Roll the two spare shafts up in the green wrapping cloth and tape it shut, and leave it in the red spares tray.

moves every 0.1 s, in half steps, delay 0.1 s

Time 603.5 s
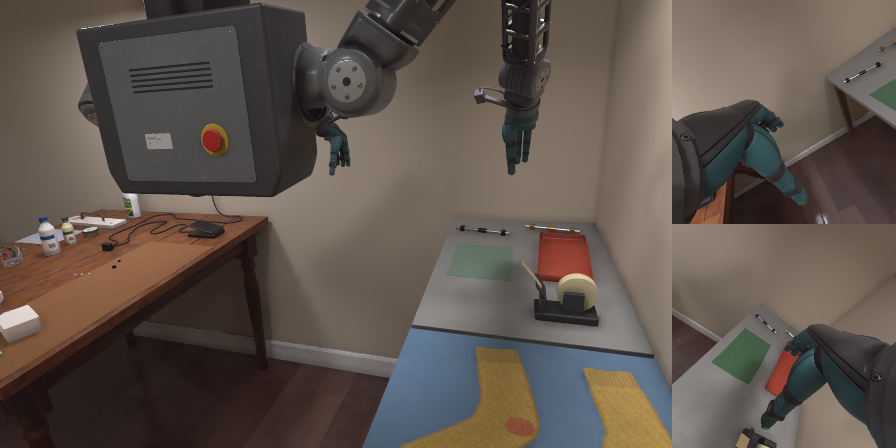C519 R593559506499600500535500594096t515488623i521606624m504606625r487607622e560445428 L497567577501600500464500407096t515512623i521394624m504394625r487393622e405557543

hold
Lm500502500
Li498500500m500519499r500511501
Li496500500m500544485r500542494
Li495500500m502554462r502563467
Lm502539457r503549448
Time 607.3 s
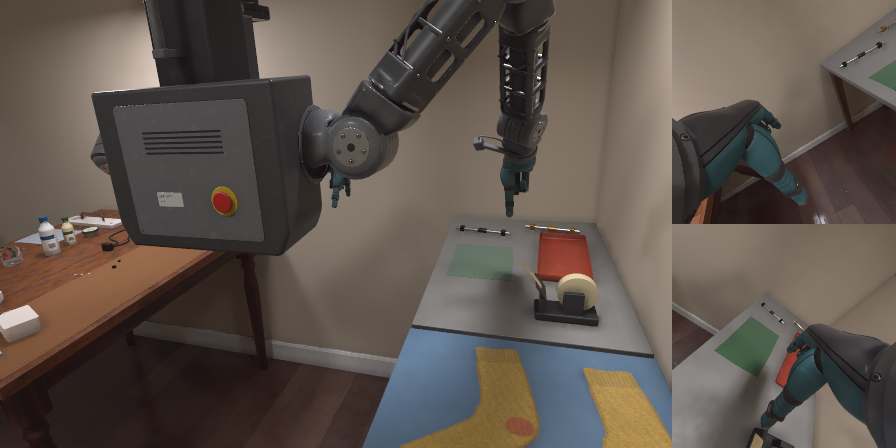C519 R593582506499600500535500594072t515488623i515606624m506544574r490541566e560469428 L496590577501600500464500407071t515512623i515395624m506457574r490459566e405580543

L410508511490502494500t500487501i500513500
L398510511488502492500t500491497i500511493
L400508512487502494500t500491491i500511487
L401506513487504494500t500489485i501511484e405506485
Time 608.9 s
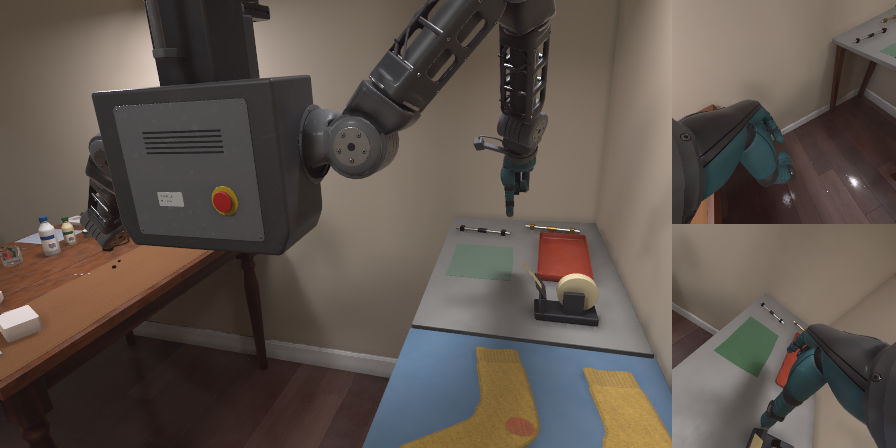C519 R593582506499600500535500594072t515488623i515606624m506544574r490541566e560469428 L434595584515595474458483411010t517471605i518437606m506456573r491460565e348582526

R502500501503500499500
R503500502507502500500
R503502502510504499500
R505506503514506500500
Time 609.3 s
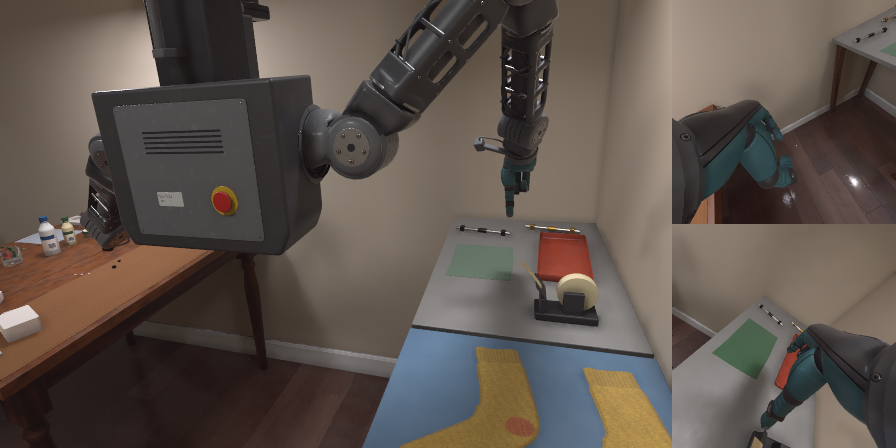C519 R593582507499600502535498593072t515488623i515606624m506544574r490541566e561469427 L434595584515595474458483411015t517474606i517432607m506457574r490460566e348582526

R506506506519506500500
R505508508522508500500
R504512509522512500500e530550453
R501516513524514499500e535562449
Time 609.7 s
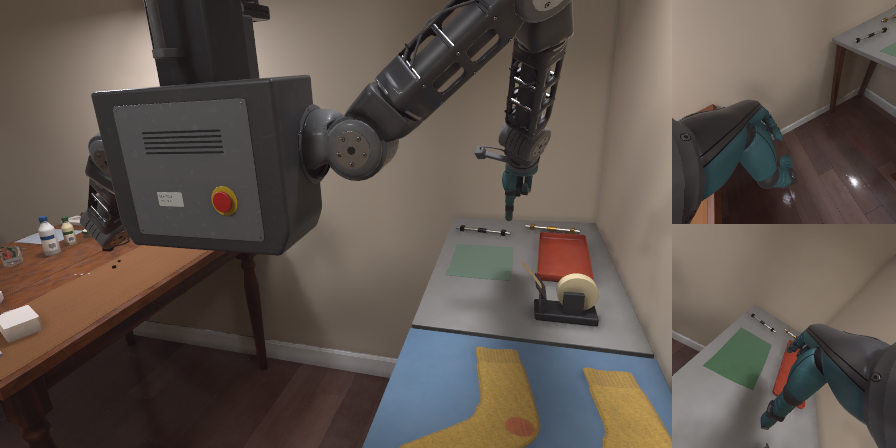C519 R594584509500599517541484590072t515488623i515606624m506544574r490541566e565475419 L434595584515595474458483411015t517474606i517432607m506457574r490460566e348582526

R496520514524514499500e537572450
R491524518522514500500e536580454
R480530523519514500500e537592464
R470534528518514502500e537598472
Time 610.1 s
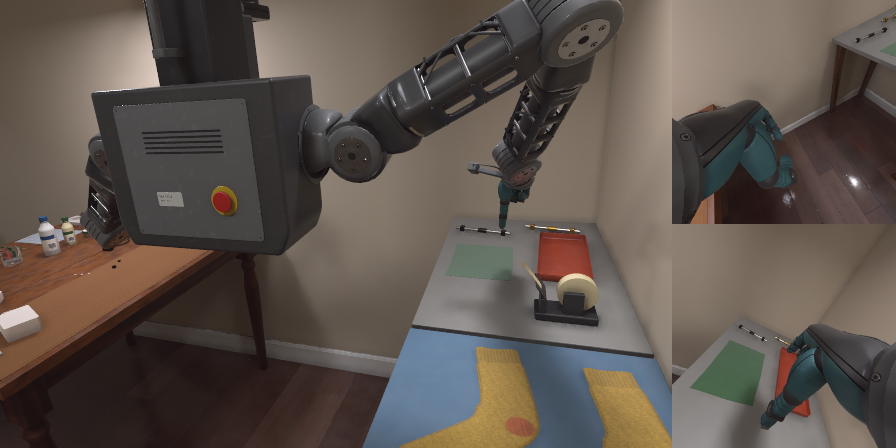C519 R593588513503594533550470582072t515488623i515606624m506544574r490541566e572490409 L434595584515595474458483411015t517474606i517432607m506457574r490460566e348582526

R457536534513514501500e536604485
R445538538508512503500e534606495
R431538541502508504500e531604510
R418534543498504503500e528600523
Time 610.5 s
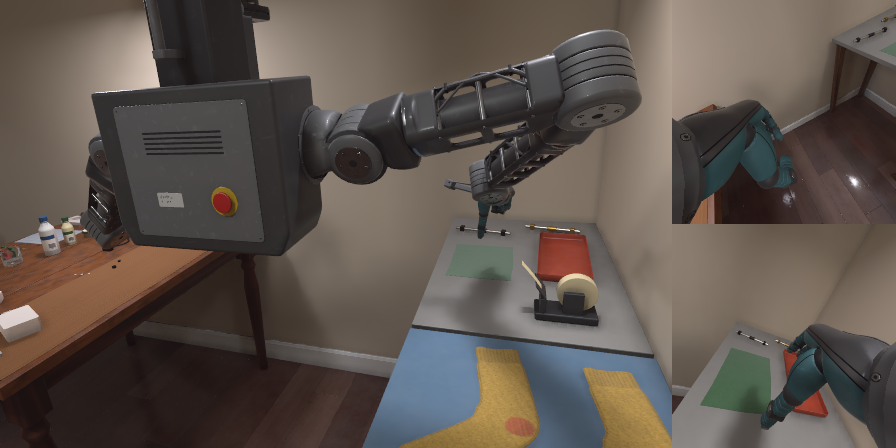C519 R585594520505591540557464574072t515488623i515606624m506544574r490541566e580511406 L434595584515595474458483411015t517474606i517432607m506457574r490460566e348582526

R408530543493500503500e525600539
R401524544492494502500
R397518539490490501500
R394512532487486499500e511570561
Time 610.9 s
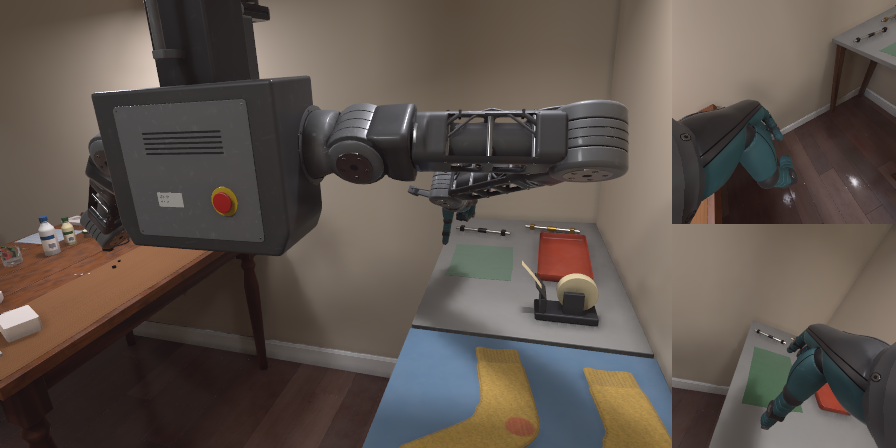C519 R566600529503593537557468575072t515488623i515606624m506544574r490541566e585532413 L434595584515595474458483411015t517474606i517432607m506457574r490460566e348582526

R396506526485482498500e505556570
R398500523484480495500e505544574
R405500515484480495500
R418496509485480493500
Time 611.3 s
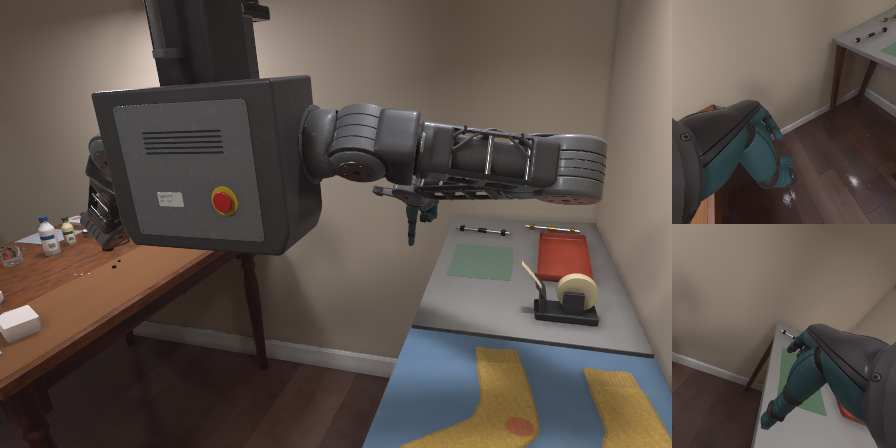C519 R542602534501596526546476586072t515488623i515606624m506544574r490541566e586545427 L434595584515595474458483411015t517474606i517432607m506457574r490460566e348582526

R430494502488480492500e494526553
R443494499491484492500e496514547
R456494498493488493500e496508540
R469496499493490496500e496506528
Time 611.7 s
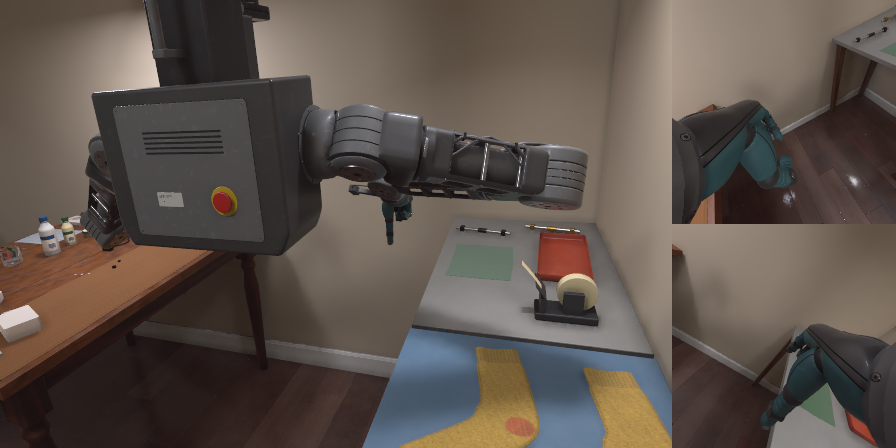C519 R529601535504598520534480592072t515488623i515606624m506544574r490541566e585551439 L434595584515595474458483411015t517474606i517432607m506457574r490460566e348582526

R481498500e499502516
R494500498498498499500e500500507
hold
hold
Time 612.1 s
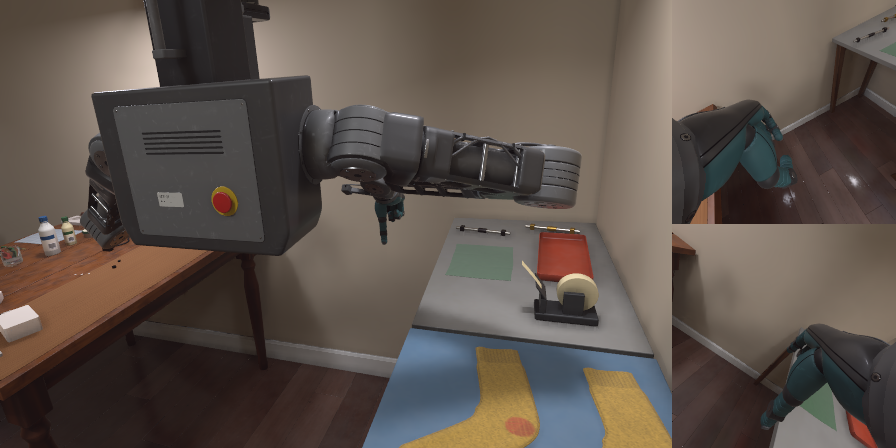C519 R525601534505598517529483594072t515488623i515606624m506544574r490541566e585552443 L434595584515595474458483411015t517474606i517432607m506457574r490460566e348582526

hold
R478514531t500510502i500490502
R454528556t500512502i500489502
R430536550t500513501i500487500 L498500503
R424536523t500509497i500489493
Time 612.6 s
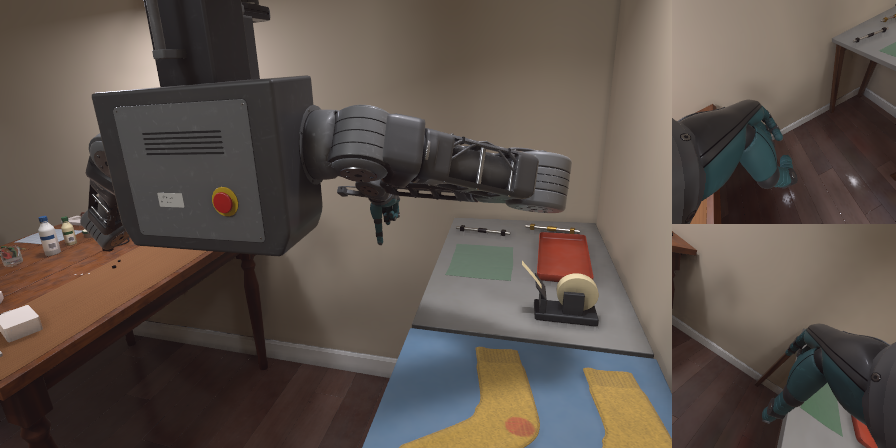C519 R520604540505599516529483594059t515496625i515597626m506544574r490541566e582557451 L434595583515595474458483411015t517474606i517432607m506457574r490460566e348582526

R417540492t500509492i500489488
R417540473500498500500t500511485i501489484e461546542
R428534454t501509485i500497492e470538521
R447530435t500504491i500497494e478532500
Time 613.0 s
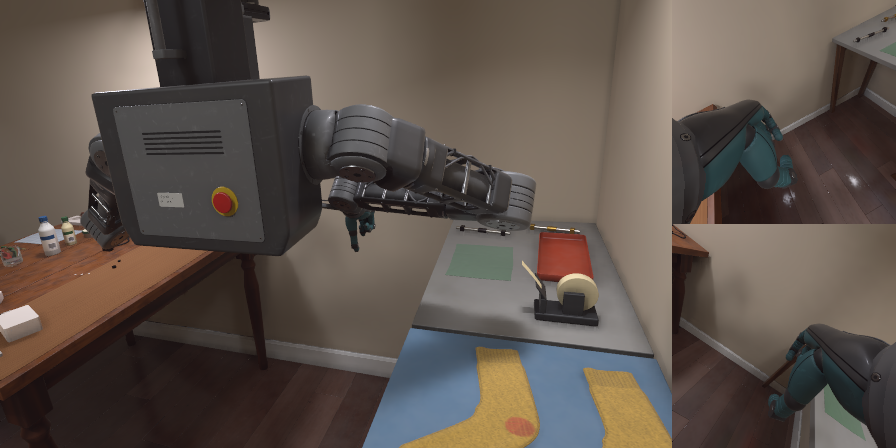C519 R506611541505599516529483594039t515508620i516582616m506544574r490541566e574568463 L434595584515595474458483411015t517474606i517432607m506457574r490460566e348582526

R460528418t499502498i499499499e487530482
R471524415t500506500i501493498m500500498r500500498e493526474
R483514444t500503499i500498499m500500499r500500499e497514482
Rt501508497i501494497m500500498r500500498
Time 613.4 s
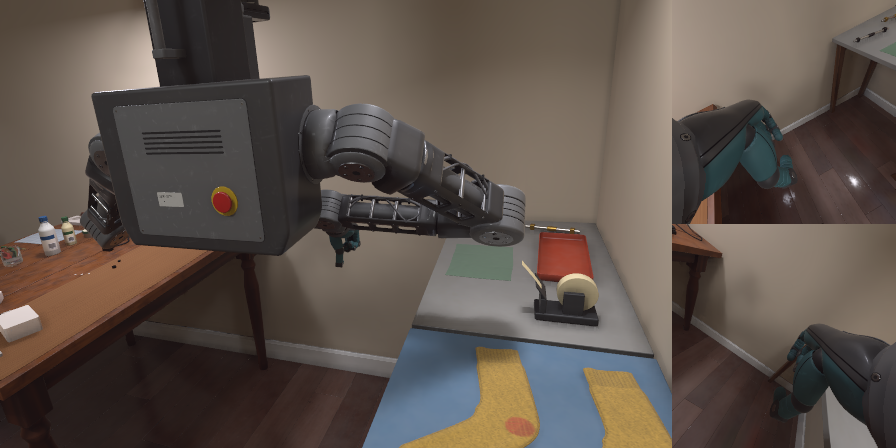C519 R494617525505598517529483594028t515517608i516576608m506544574r490541566e571574461 L434595584515595474458483411015t517474606i517432607m506457574r490460566e348582526

Rt500498499i499503500m500500501r500500501
Ri499504501
Rm500500502
Rt500498500 B502500496
